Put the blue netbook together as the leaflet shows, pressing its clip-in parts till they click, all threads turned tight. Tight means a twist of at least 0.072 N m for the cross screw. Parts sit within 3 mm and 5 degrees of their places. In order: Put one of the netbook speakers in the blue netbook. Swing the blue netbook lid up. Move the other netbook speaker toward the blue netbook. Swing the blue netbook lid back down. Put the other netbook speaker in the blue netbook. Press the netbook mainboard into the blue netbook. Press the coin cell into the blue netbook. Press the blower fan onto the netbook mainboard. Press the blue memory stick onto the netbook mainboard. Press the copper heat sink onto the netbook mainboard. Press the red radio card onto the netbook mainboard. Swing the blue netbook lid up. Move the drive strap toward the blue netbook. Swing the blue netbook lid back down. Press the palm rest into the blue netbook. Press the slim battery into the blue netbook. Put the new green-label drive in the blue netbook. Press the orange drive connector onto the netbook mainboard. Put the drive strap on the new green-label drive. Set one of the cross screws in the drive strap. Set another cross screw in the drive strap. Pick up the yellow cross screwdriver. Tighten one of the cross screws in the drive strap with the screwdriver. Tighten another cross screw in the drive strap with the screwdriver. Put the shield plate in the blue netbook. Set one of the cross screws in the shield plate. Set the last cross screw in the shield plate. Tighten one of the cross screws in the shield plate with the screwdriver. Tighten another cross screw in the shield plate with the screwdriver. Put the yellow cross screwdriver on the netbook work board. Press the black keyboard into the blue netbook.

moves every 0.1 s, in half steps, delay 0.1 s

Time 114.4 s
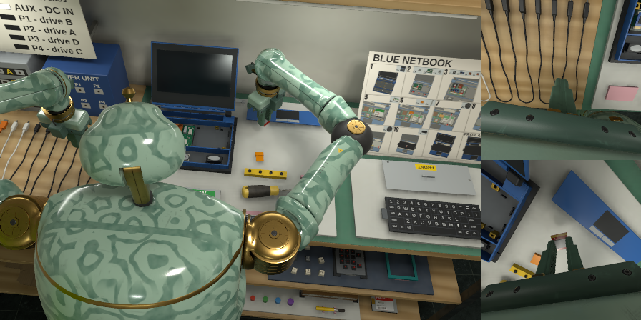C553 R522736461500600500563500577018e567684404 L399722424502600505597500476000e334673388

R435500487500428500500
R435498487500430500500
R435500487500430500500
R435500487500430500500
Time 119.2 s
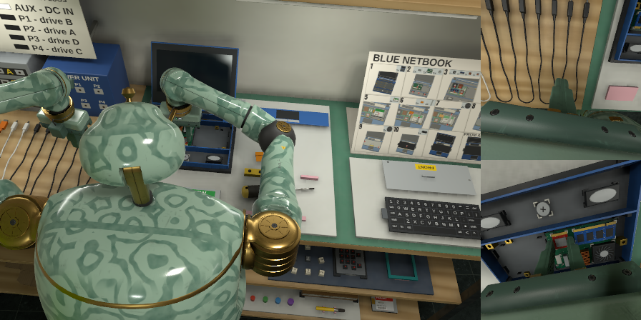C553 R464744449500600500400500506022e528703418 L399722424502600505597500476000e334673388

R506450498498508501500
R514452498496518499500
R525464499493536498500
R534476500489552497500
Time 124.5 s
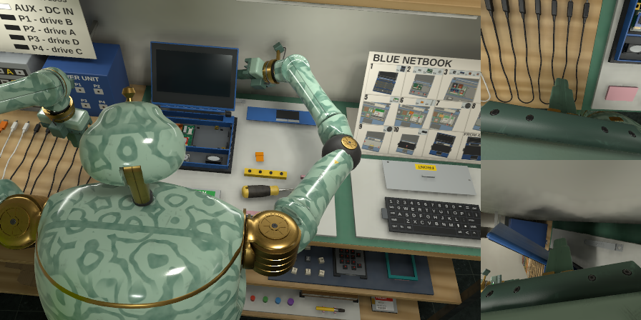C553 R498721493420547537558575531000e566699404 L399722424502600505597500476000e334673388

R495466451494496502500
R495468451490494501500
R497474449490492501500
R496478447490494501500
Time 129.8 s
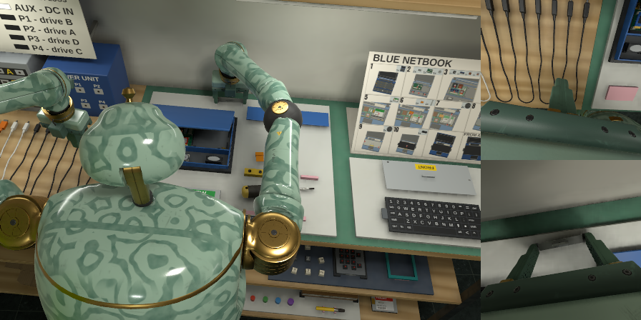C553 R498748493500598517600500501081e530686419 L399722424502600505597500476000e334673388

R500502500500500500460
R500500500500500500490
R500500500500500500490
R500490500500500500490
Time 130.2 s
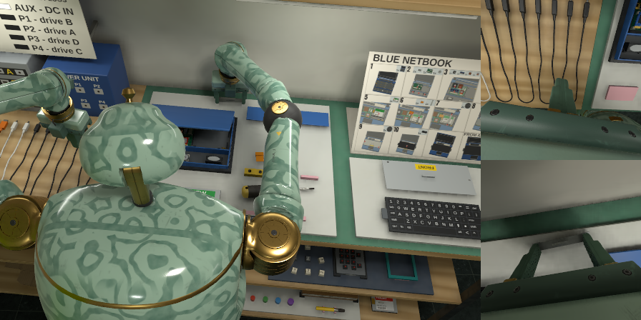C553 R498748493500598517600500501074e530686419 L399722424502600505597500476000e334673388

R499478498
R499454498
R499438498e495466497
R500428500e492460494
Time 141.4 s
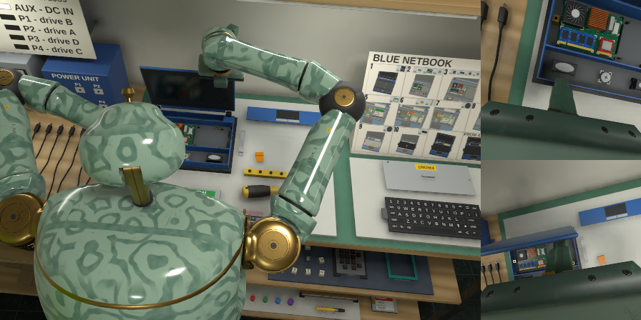C553 R494698464503589546600500494000e555654402 L444741429503591540600500493000e375669421

R505494584518500498500
R505504584525500499500
R505512584529500499500
R505516576529500499500
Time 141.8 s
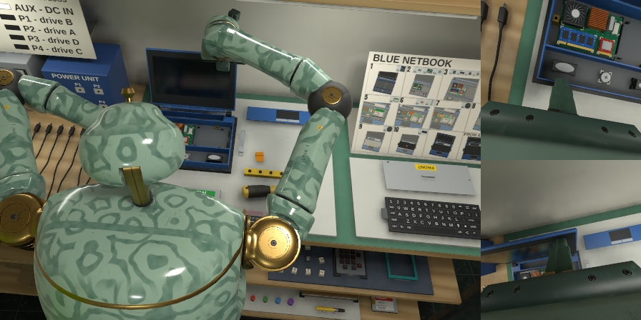C553 R495698482504582557600500493000e551659407 L444741429503591540600500493000e375669421

R503520564527500498500
R504516545523500499500
R501512529516500499500
R500500508510500499500
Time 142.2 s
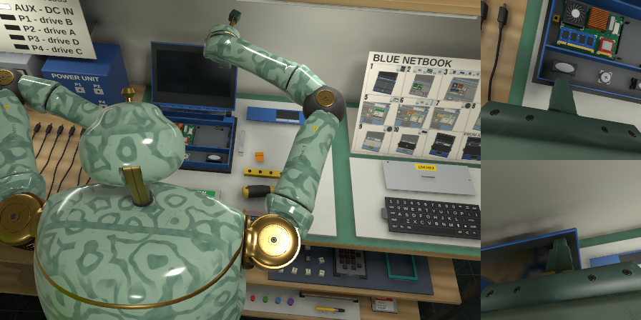C553 R496702494504571570600500493000e549666410 L444741429503591540600500493000e375669421

R500490485506500500500
R499484475
R499486477
R500490485
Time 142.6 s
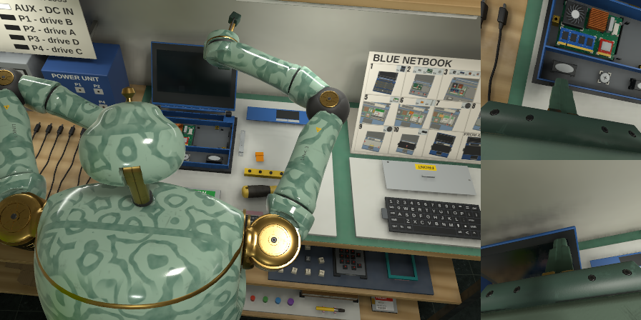C553 R496700492504568573600501493000e551666409 L444741429503591540600500493000e375669421

hold
hold
R499500496500500500540
R497506484500500500540 L499492498
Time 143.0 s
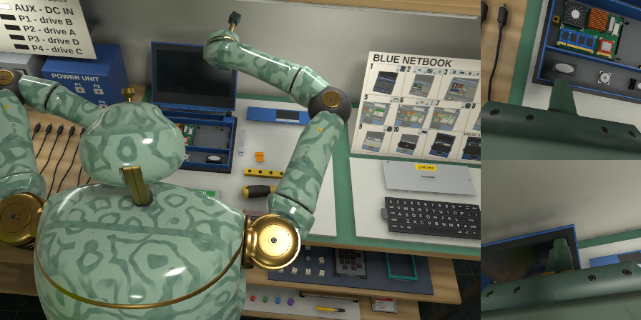C553 R496699491505568573600501493000e552665409 L444741429503591540600500493000e375669421

R498514465500500500540 L497482499
R495526437500500500531 L489468497498502501500
R494536414e531488480 L472456496494504502500
R495544403497496499500 L437454492487508504500
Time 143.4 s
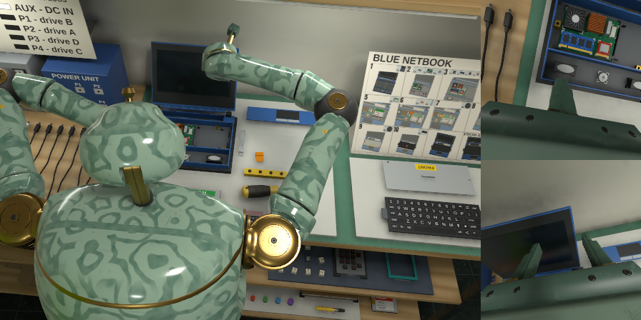C553 R495705479504568573600501494070e557664406 L441735429503592538600500492000e370666418

R501546410494492495500 L407458489478510505500
R519544440488478489500 L385462488473512506500
R538540474480462483500 L374464487471514507500e384526410
R552536499474450479500 L378466486471514507500
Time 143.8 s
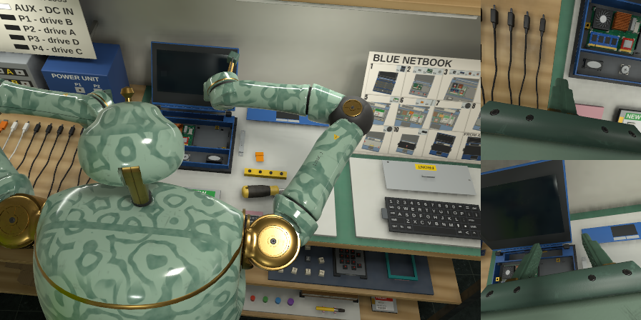C553 R497713466500572570600495506070e563665402 L422727427503597524599501484000e352666407

R560534513472442477500 L385470486473512506500
R564534518471438475500 L411476490479508507500
R567532519471438475500 L443484493487506504500
R569532518471438473500 L472492496
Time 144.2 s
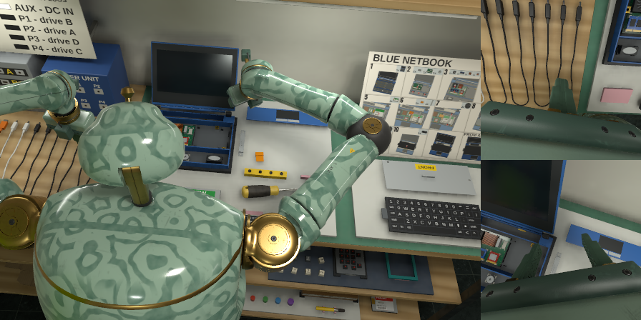C553 R510720469487585550586485548070e573673397 L402721424502600508597500476000e336672390

R569530518473438475500 L489498499497500503500
R568530517473438475500
R570530518471438473500
R570530516471438473500
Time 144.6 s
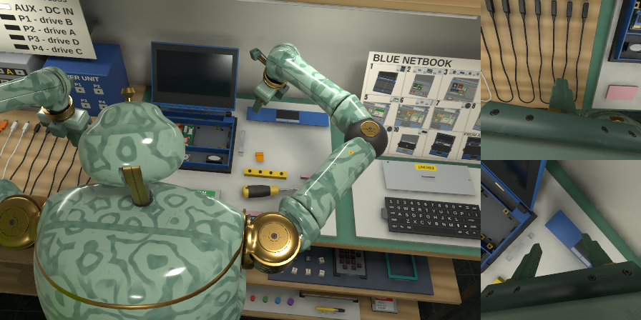C553 R524727473486596525553486583070e573677398 L399721424501600505597500475000e334672388

R570532516473440475500
R561534515478450477500
R545538511484462482500
R527534506492476488500
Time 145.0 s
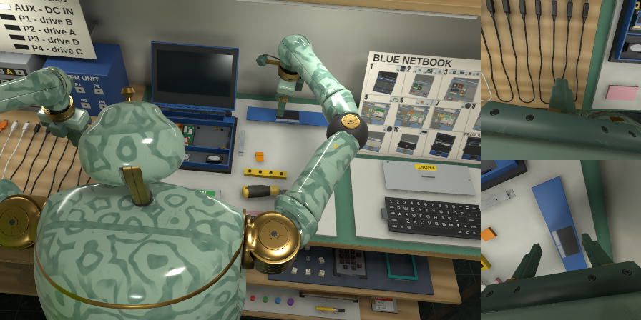C553 R538734476496600503515498599070e565681405 L399721424501600505597500475000e334672388

R511526503498490492500
R504512499
hold
hold
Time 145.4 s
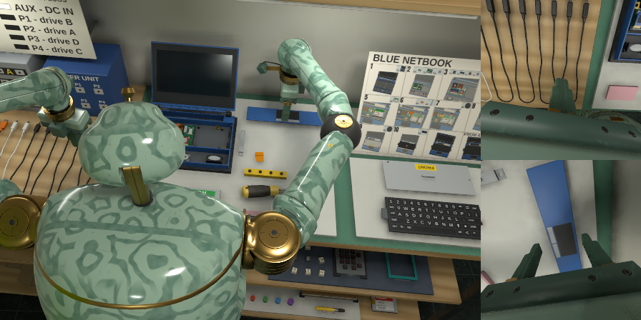C553 R540739477500600500507500600070e562684408 L399721424501600505597500475000e334672388

R500498500
R500500500
R503504501
R506512500
R513522500
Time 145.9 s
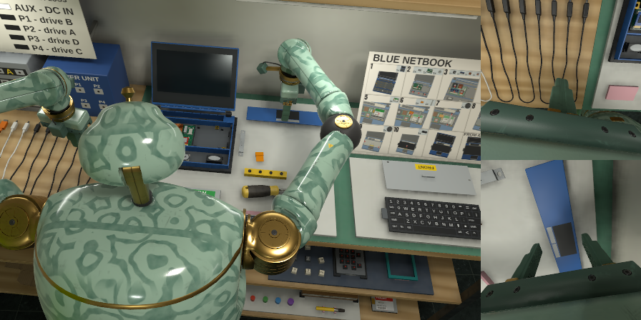C553 R541740477500600500508500600070e562685408 L399721424501600505597500475000e334672388

R515528502500498500500
R513528500
R506522500
R502514499
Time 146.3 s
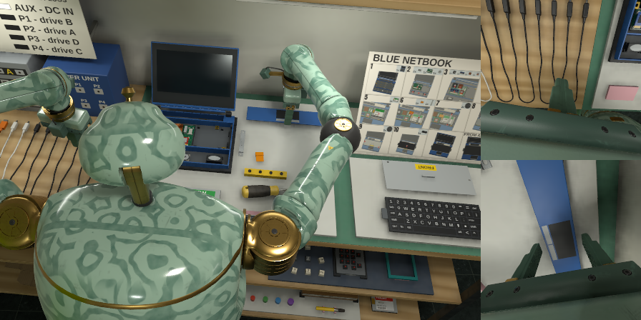C553 R543745477500600500507500600070e563688407 L399721424501600505597500475000e334672388

R500508500
hold
R499500498
hold
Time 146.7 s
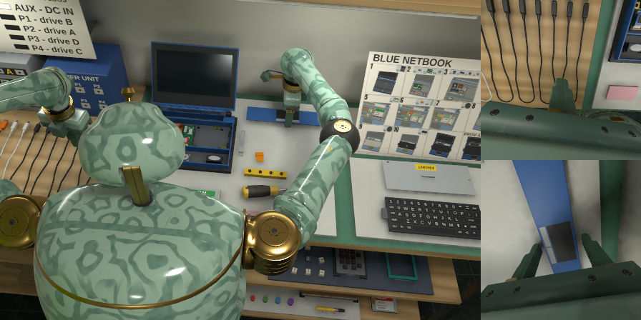C553 R543747477500600500507500600070e562689407 L399721424501600505597500475000e334672388

hold
R502498499500500500460
R502498499500500500460
R499500498500500500460
R499500498500500500490
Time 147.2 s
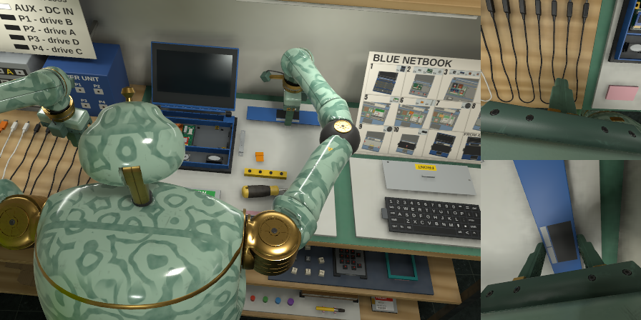C553 R543747477500600500507500600055e563689407 L399721424501600505597500475000e334672388

R499498498500500500490
R500488500500500500490
R499476498
R500458494
R498448482
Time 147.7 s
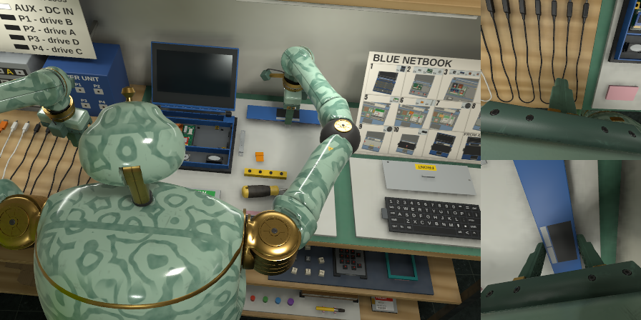C553 R543745477500600500507500600055e563688407 L399721424501600505597500475000e334672388

R496454453e540466469
R495470422
R489484397
R479494385
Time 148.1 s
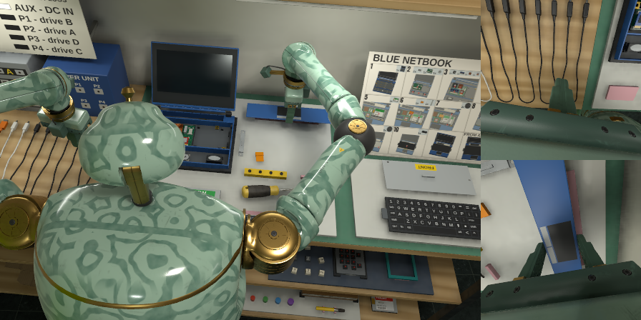C553 R543736468501600501507499600055e571682401 L399721424501600505597500475000e334672388

R452500400
R422500424
R395500451
R379500467
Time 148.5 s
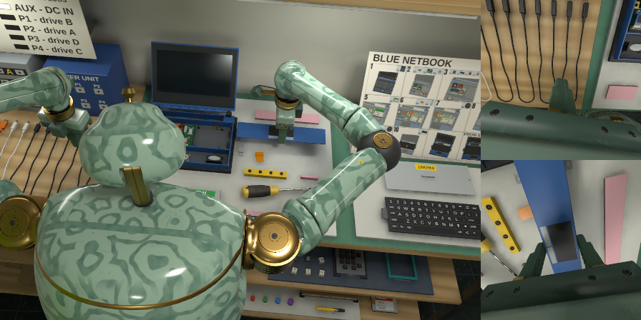C553 R530736447501600501507499600055e578679394 L399721424501600505597500475000e334672388

R370500473
R368500474
R368498472501500502500
R370498473e413478550
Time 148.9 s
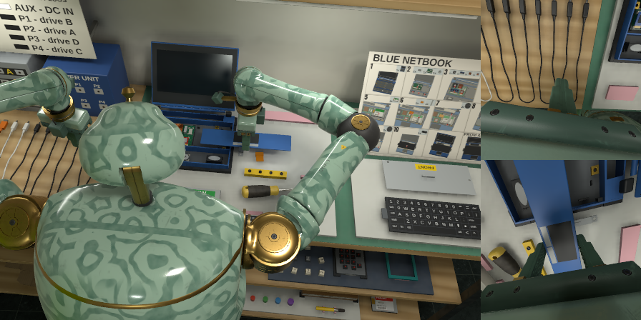C553 R507736442501600500507500600055e567676403 L399721424501600505597500475000e334672388

R370498473e405480546
R373500475e401482539
R387506479e411496532
R409514482e422504524
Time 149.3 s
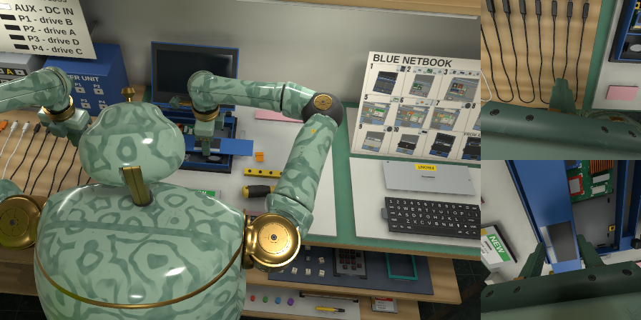C553 R480736437501600500507500600055e547671413 L399721424501600505597500475000e334672388

R445518490
R474516496
R492510496
hold
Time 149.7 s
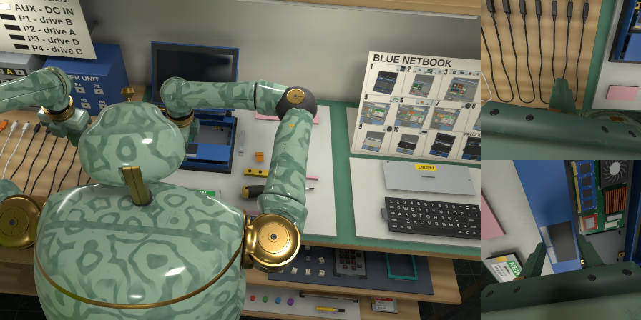C553 R467739434501600500507500600055e536673416 L399721424501600505597500475000e334672388

R500500500
hold
hold
hold
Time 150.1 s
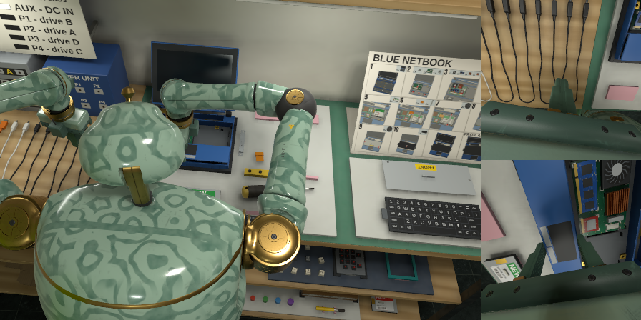C553 R467740434500600500507500600055e536673416 L399721424501600505597500475000e334672388

hold
R504500499
R504504499
R502508499
R499510498
R499510498
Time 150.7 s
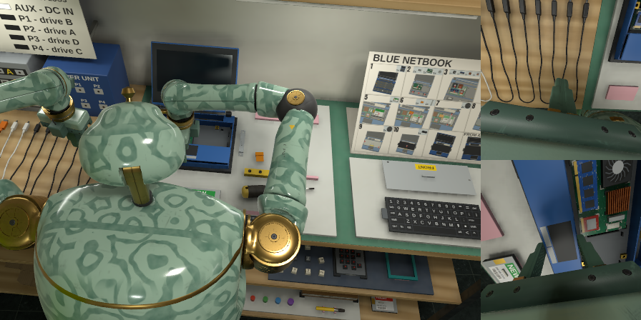C553 R467741434500600500507500600055e536674416 L399721424501600505597500475000e334672388

R501510497
R502510499
R500514500
R500518500
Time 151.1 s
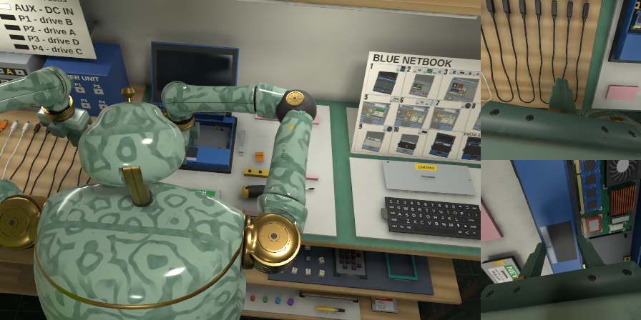C553 R467742434500600499507501600055e536675417 L399721424501600505597500475000e334672388

R500524500
R500500500
hold
hold
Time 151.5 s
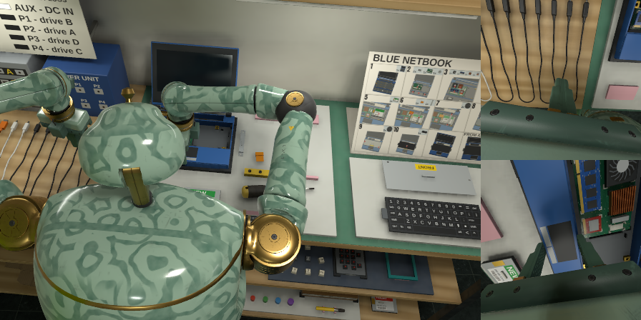C553 R467742434500600499507501600055e536675417 L399721424501600505597500475000e334672388

hold
hold
hold
hold
R501498502
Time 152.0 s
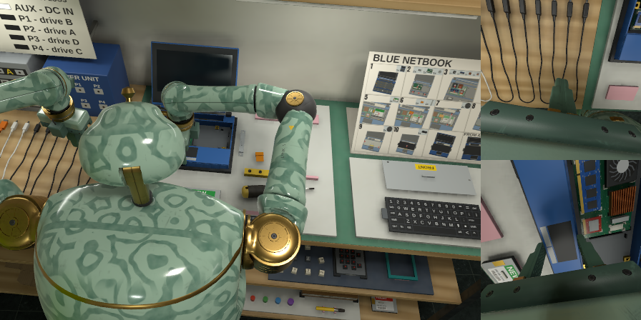C553 R467742434500600499507501600055e536675417 L399721424501600505597500475000e334672388

hold
R502498499
R502498499
R500498500
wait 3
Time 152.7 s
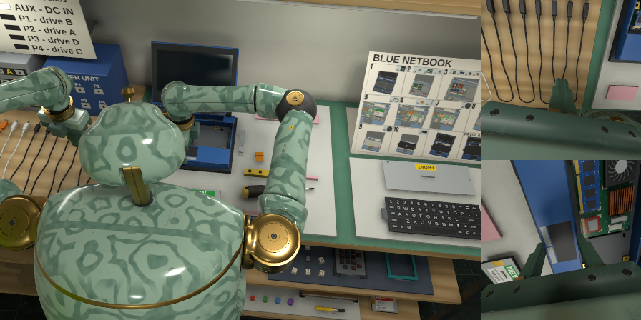C553 R467742434500600500507500600055e536675417 L399721424501600505597500475000e334672388

hold
R502500499
R502504499498500501500
R500508500
R500510500
R500514500
R500518500
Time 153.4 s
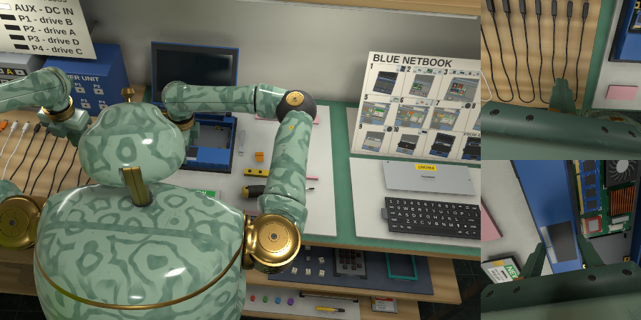C553 R467742434500600499507501600055e536675417 L399721424501600505597500475000e334672388

R500522500
R500500500
hold
hold
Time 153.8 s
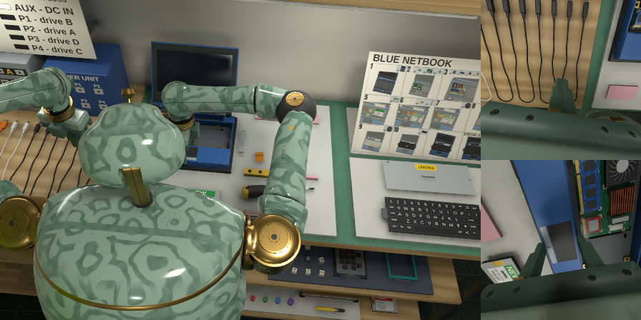C553 R467742434500600499507501600055e536675417 L399721424501600505597500475000e334672388

hold
hold
hold
R500500500501500502510
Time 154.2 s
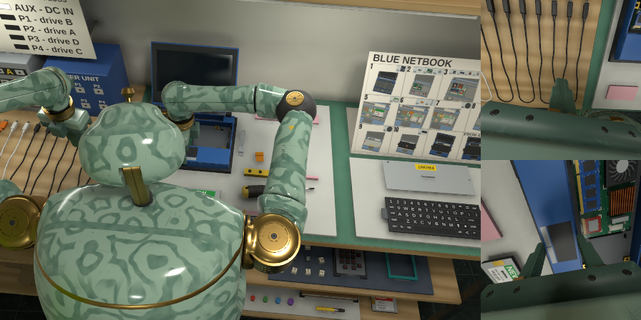C553 R467742434500600499507501600055e536675417 L399721424501600505597500475000e334672388

R500500500503500501509
hold
hold
R501498497
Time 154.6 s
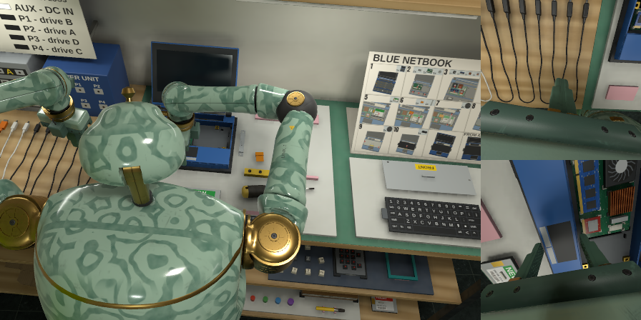C553 R467742434500600500507500600064e536675417 L399721424501600505597500475000e334672388

R501492497
R499488498
R500486500
R499488498502500499500
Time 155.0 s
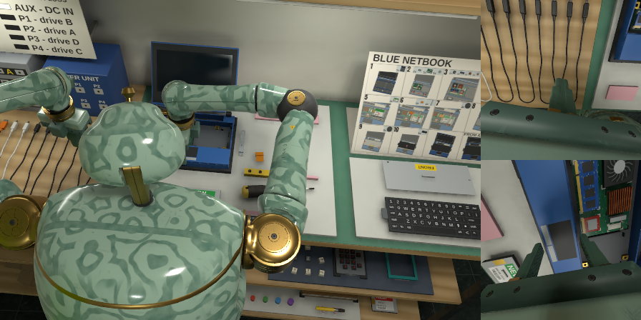C553 R467741434500600500507500600064e537674416 L399721424501600505597500475000e334672388

hold
R499498498
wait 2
R500500500500500500460
R499500498500500500460
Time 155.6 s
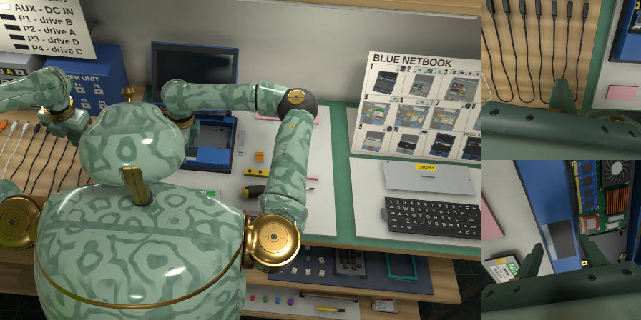C553 R467740434500600501507499600064e536673416 L399721424501600505597500475000e334672388

R499498498500500500460
R499498498500500500475
hold
hold
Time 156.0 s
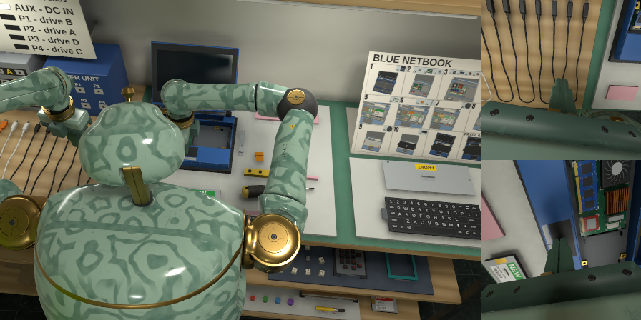C553 R467740434500600501507499600000e536673416 L399721424501600505597500475000e334672388

R502500499
R500504500498500501500
R500508500
R499510498
R499510498
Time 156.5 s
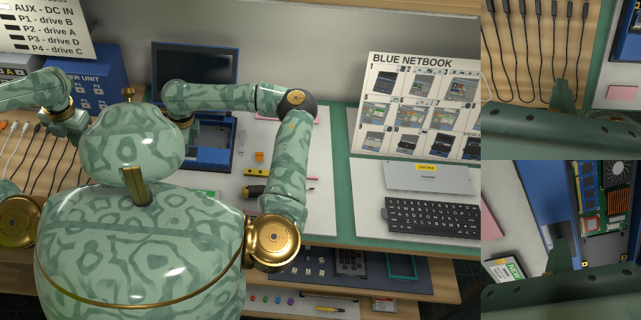C553 R467741434500600500507500600000e536674416 L399721424501600505597500475000e334672388

R501512497
R502518499
R502522499
R500526500
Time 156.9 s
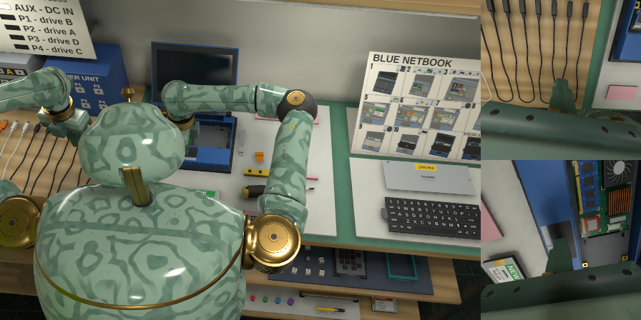C553 R467741434499600500507500600000e536674416 L399721424501600505597500475000e334672388

R500498500
hold
hold
hold
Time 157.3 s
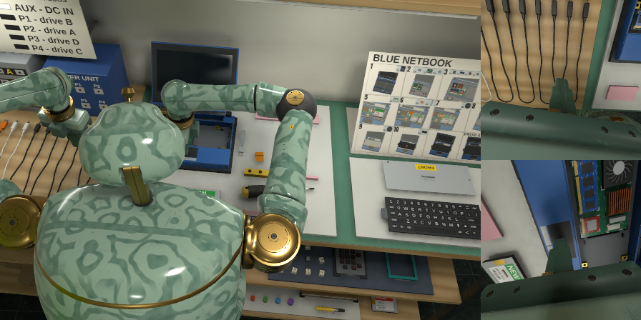C553 R467741435500600500507500600000e536674417 L399721424501600505597500475000e334672388

hold
R500500500
R502498499
R501494497
hold
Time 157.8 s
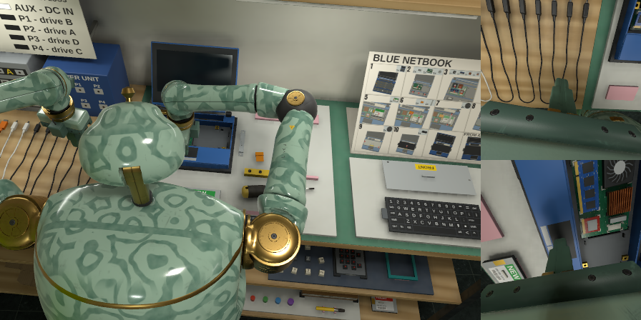C553 R467741434500600500507500600000e536674416 L399721424501600505597500475000e334672388

hold
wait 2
R500498500
R500492500
R499484498
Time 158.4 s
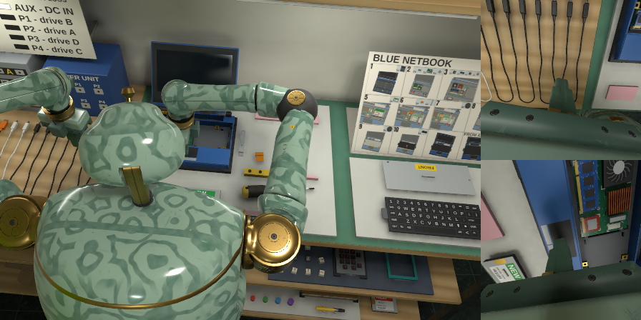C553 R467741434500600500507500600000e536674416 L399721424501600505597500475000e334672388

R499476498
R499472498
R500478500
R500488500
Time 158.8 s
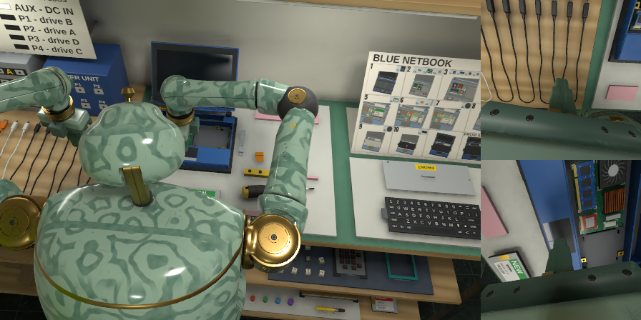C553 R467736434499600500507500600000e536670416 L399721424501600505597500475000e334672388

hold
hold
hold
B499496500
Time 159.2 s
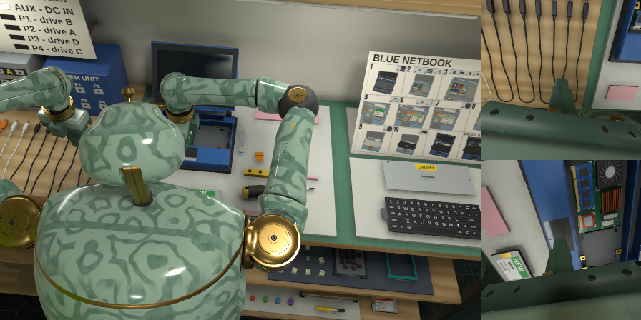C553 R467735434500600500507500600000e536670416 L399721424501600505597500475000e334672388

B498485500
B496471500
B495462500
B495463500
